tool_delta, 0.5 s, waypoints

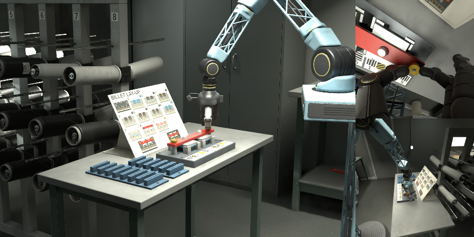R 143 568 2312, 0 100 0, 11 0 99, 21, tips 0 -25 158, 30 100 175, 0 20 160, -30 99 175. Base. Camera 1509, 0 22 98, 100 0 0

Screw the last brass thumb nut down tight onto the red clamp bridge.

R501500500499500500515t500491501i500506497m500509500r500506497 B500500500
